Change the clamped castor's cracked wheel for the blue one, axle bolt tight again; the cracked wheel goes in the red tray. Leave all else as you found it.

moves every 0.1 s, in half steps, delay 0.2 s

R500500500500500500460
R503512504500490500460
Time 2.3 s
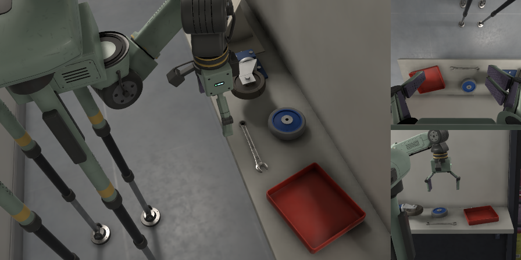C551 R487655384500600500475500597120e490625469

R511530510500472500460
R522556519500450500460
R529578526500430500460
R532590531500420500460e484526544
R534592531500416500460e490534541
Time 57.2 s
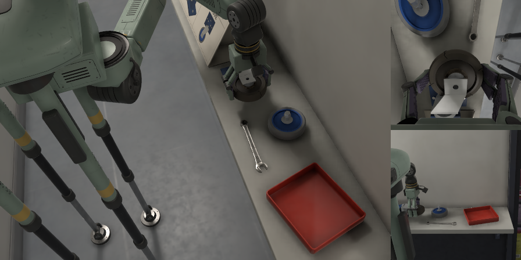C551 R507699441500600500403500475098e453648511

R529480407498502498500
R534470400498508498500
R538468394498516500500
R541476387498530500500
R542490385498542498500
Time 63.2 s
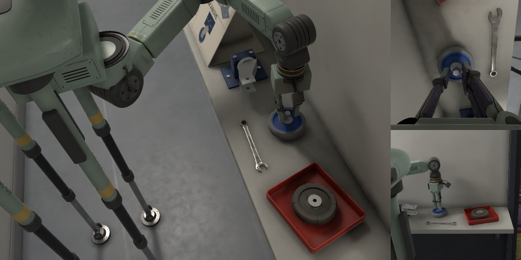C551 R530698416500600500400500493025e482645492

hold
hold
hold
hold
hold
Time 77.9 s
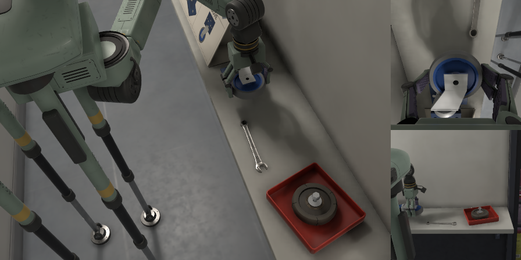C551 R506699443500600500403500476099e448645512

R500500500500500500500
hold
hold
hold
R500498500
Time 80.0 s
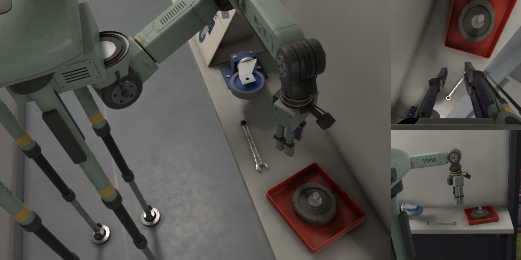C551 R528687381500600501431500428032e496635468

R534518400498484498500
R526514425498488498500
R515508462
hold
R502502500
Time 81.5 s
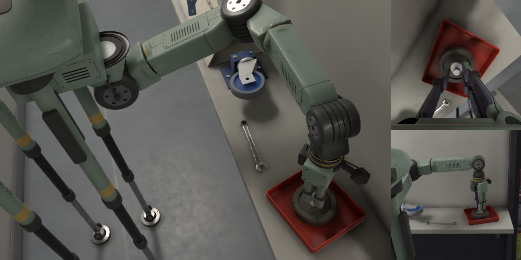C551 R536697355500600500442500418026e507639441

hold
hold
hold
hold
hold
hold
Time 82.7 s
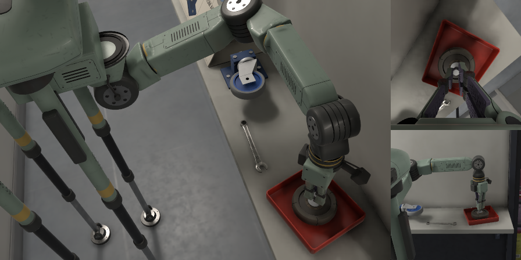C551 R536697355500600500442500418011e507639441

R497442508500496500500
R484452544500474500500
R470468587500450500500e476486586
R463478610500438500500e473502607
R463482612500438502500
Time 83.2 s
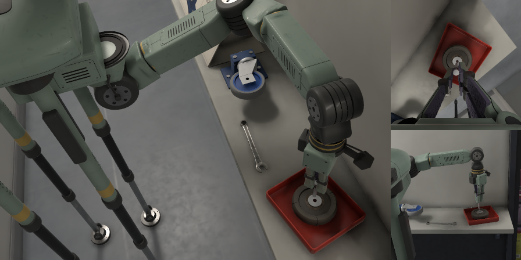C551 R535685358501600500449500414011e504633443

R461482612501436504500
R459480612502436502500e450502598
R461480612502436502500e447510596
R463482614500436502500e433500594
R461480612502436502500
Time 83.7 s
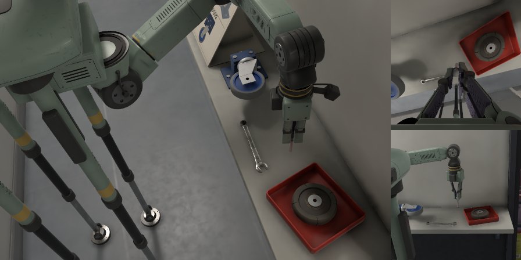C551 R526680384501600500497500400011e493632471

R461480614502436502500
R461480614502436502500
R461482612500436502500
R461480612500436502500e395494563
R463480608500438502500e396498553
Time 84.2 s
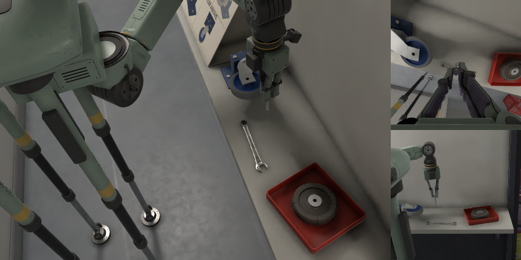C551 R515674416501600500556500417011e471629494

R469484593502446502500e408498540
R476490571502460500500
R487494539502478500500
hold
hold
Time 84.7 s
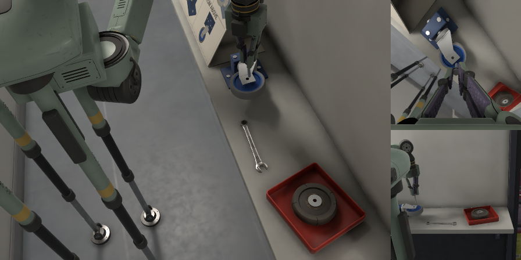C551 R506670441501600500589499454011e446628506

hold
R500502502
R500506502
R499510504
R501512504
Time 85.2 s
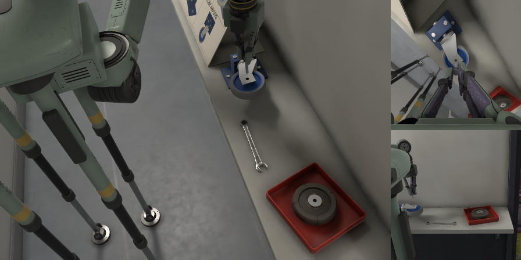C551 R506669443500600500590500457011e444628506

R501512504
R502512502
R500510502
R500510502
R500510502
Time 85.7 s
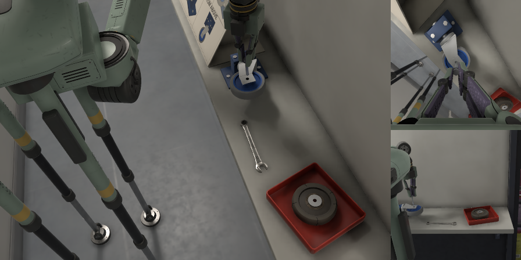C551 R506672444500600500590500457011e444629507

R500512500
R500512500
R500512500
R500512500
R500512500
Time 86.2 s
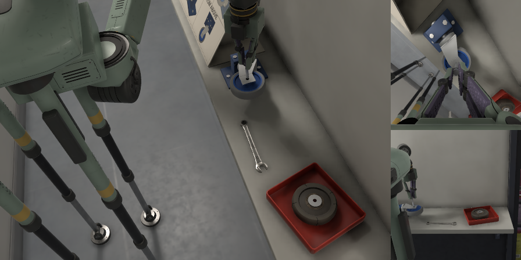C551 R506675444500600500590500457011e444630508

R500510500
R500510500
R500512500
R500512500
R500512500
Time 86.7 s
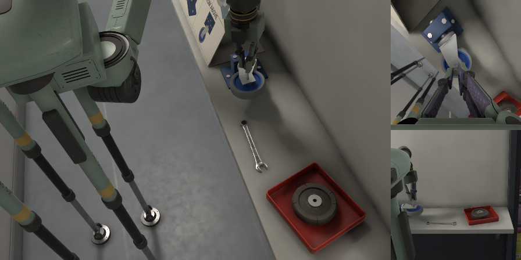C551 R506678444500600500590500457011e444632508

R500512500
R500512500
R500510500
R500510500
R500512502
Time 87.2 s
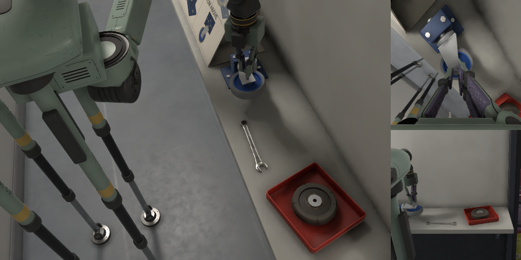C551 R506681444500600500590500457011e444633509

R500512502
R500512500
R500512500
R500512500
R500512502
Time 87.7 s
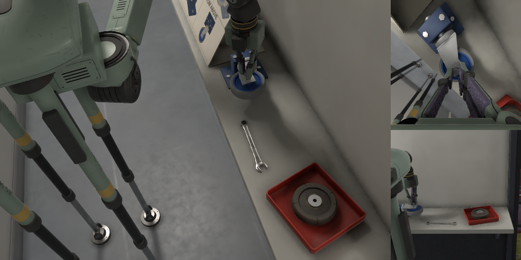C551 R506684444500600500590500457011e444634509

R500512502
R500508502
R500498502500500500500
hold
hold
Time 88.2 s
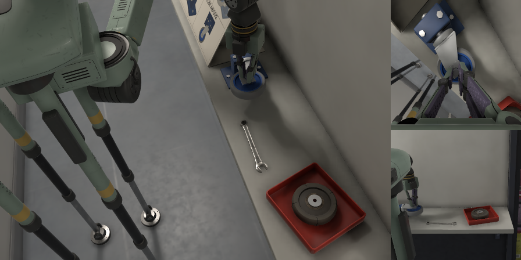C551 R506687444501600500590499457011e444635510

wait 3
R497496504502524502500
R497496506502552502500
R497496506502584500500
R499496506500606500500
R499496506500618500500e514528504
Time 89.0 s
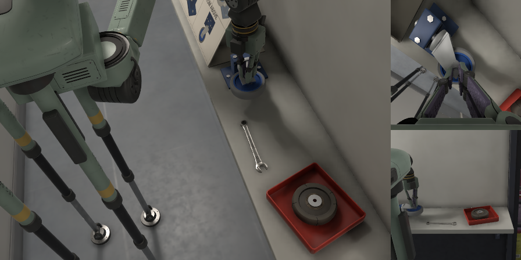C551 R506687444500600500577500436011e445637510

R499496506502622500500e502504500
R497496504502622500500e500500500
R497496504502620500500e498496500
R497496504502620500500e500500500
R497496504502622500500e498496500
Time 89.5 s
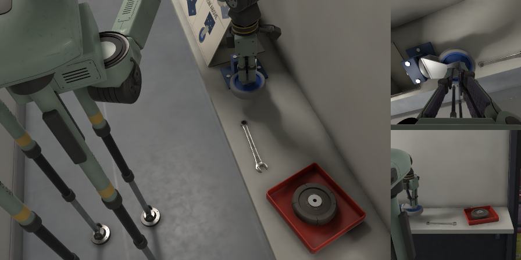C551 R506687444500600499484500401011e448643512

R497496504502620500500e500500500
R497496504502620500500e500498500
R497496504502622500500e496492499
R497496504502622500500e498496500
R497496504502620500500e498498500
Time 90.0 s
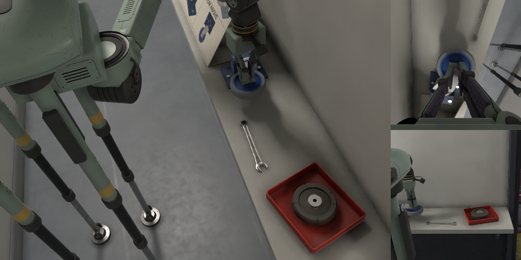C551 R506687444500600499405500467011e449644512

R496496503502622500500e498498500
R496496503502620500500e500500500
R495496505502620500500e498498500
R495496505502620500500e494492499
R495496505502620500500e498494498
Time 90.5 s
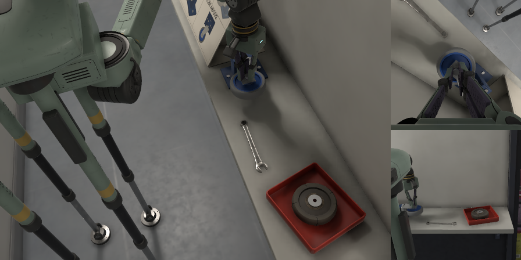C551 R506687443500600499426501568011e449644512

R495496505502620500500e496494499
R495496505502618500500e502504500
R495494505502598500500
R495494505502576500500
R495494505502542500500
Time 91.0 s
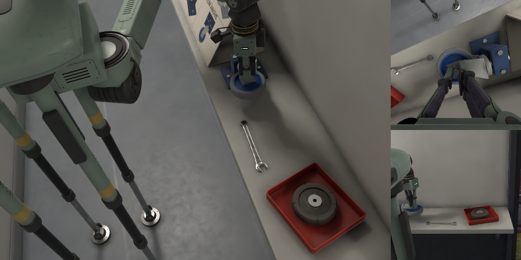C551 R506687443500600499513501599011e448644512

hold
hold
hold
R498498500500500500500
hold
hold
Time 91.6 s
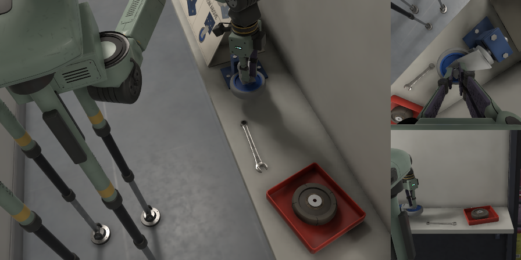C551 R506687443500600499546501589011e451649512

hold
R500500500
hold
hold
hold
R500500500500500500510
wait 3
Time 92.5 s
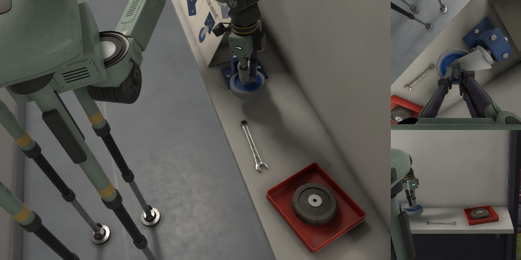C551 R506687443500600499546501589011e451649512

R500498500500494500500
R498496502502474500500
R497496504502448500500
R497498504500416500500
R500498502500392500500e473446492
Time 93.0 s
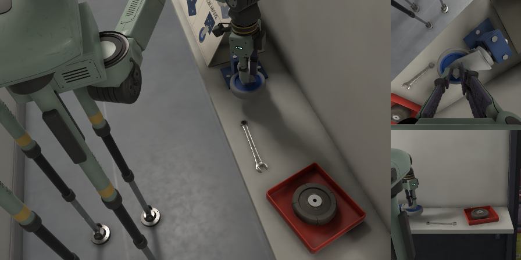C551 R506687443500600499543501590021e450647512

R500498500500382500500
R500498500500380500500e483460490
R500500500500378500500e487474494
R502500500498378500500e494492497
R502500500498378500500e500502500
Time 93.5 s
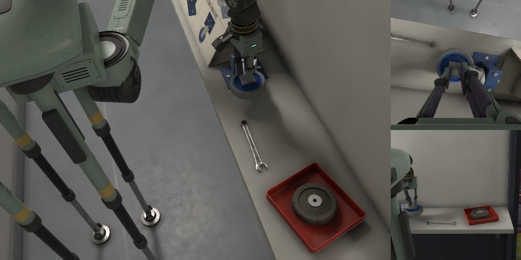C551 R506686444500600500451500587021e445635510

R500500500500380500500e500502502
R500500500500382500500e502502500
R500500500500382500500e498498500
R500500502500378500500e496496499
R500500502500380500500e500502500
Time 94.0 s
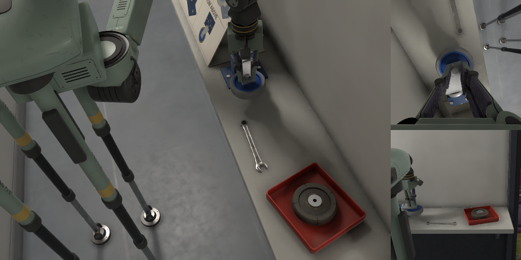C551 R506687444500600500400500508021e444634510

R500500500500380500500e504508503
R500500500500378500500e502502500
R500500500500378500500e502502500
R500500500500380500500e498496498
R500500500500378500500e498496498
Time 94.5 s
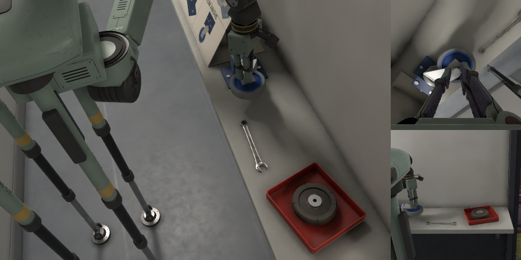C551 R506687444500600500457500410021e444634510

R500500502502380500500e502502500
R500500500500380500500e504508503
R500500500500376500500e498496500
R498500500500376500500e498496500
R498500500500384500500e498496498
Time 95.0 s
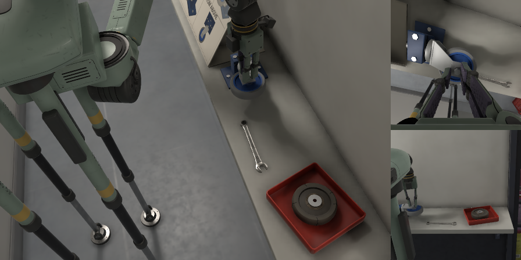C551 R506687444500600500558500419021e444635510

R500500500500402500500e504510503
R500500500500428500486
R500500500500462500500
R500500500500486500500
hold
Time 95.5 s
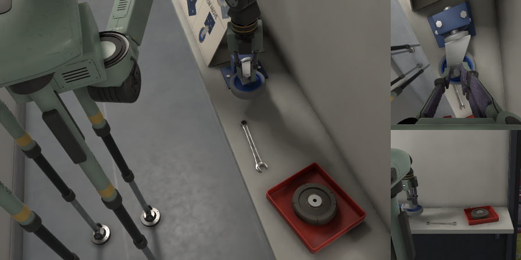C551 R506687444500600500600500493021e444634510

hold
hold
hold
hold
R496498499500506500500
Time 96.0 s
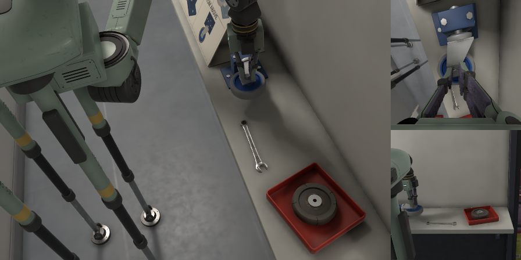C551 R506687444500600500600500504012e444633509

R496498499500528500500e509520505
R496498499500556500500
R496498499500588502500
R496498499502612502500
R496498499502624502500e518530504
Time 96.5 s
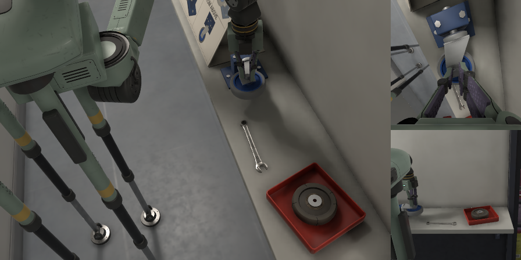C551 R506687444501600500599499486012e445637510

R496498501500626502500e500502500
R494498501500626502500e500506502
R494498501502624502500e500498500
R494498503502628502500e502504500
R494500503502626502500e500502500
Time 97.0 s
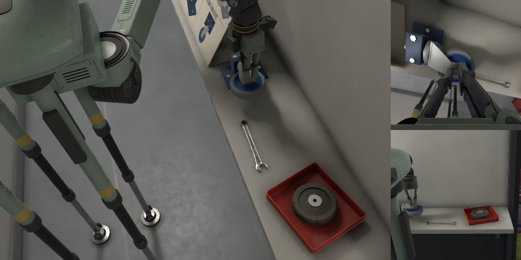C551 R507687444501600500539499408012e448643511

R493500505502628502500e496494499
R493500505502624502500e498500502
R493500505502624502500e498498500
R495500507504626503500e500500500
R495500507504624501500e500502500
